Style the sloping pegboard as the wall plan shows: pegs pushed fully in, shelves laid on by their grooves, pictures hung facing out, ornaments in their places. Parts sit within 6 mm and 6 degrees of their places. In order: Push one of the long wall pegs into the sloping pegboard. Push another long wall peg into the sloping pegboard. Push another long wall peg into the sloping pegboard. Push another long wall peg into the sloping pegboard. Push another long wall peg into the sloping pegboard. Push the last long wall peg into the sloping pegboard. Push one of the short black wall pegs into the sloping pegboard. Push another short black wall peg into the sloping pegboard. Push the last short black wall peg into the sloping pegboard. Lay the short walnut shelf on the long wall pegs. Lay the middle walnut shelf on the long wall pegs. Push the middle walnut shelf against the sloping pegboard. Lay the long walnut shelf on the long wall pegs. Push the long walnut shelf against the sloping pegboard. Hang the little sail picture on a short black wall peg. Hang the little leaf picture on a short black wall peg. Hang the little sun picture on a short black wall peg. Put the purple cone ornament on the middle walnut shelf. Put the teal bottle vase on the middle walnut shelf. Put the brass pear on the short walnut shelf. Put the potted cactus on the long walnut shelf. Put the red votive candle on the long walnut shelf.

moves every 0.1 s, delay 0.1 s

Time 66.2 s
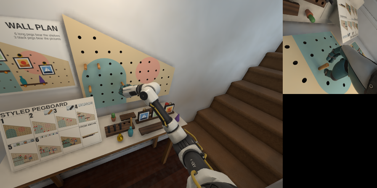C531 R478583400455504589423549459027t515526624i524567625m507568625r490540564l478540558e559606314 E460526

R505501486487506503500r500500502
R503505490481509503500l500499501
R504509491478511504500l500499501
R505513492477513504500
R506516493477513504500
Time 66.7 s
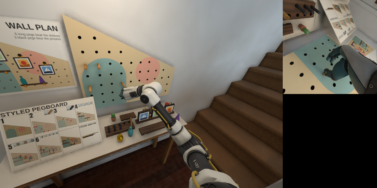C531 R481589395469531590414530460027t515526624i524567625m507568625r490540566l478539560e560606313 E460526

R506516494478513504500
R506518495478513504500
R505519495477514504500
R505518495478514504500
R505518494478514503500
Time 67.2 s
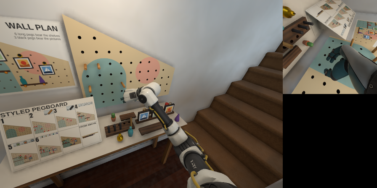C531 R486602392488568573403507477027t515526624i524567625m507568625r490540566l478539560e556608313 E460526

R505519494478515503500
R504519494478515503500
R504519494478515503500
R503519494479515503500
R503519494479515503500
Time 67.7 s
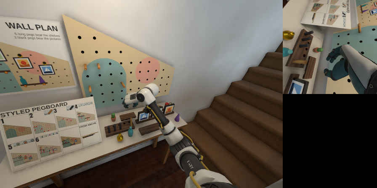C531 R488613389498589545400498501027t515526624i524567625m507568625r490540566l478539560e551609314 E460526

R503518494479515503500
R503518494479515503500
R502517495481514503500
R501516496482513502500
R501512497486511501500
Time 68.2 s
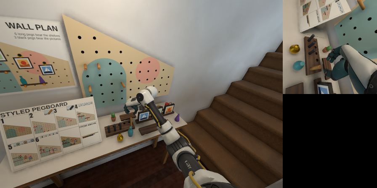C531 R489625385500600506405499531027t515526624i524567625m507568625r490540566l478539560e548610314 E460526

R501507498491508501500
R500503499
R500499499499501500500
hold
hold
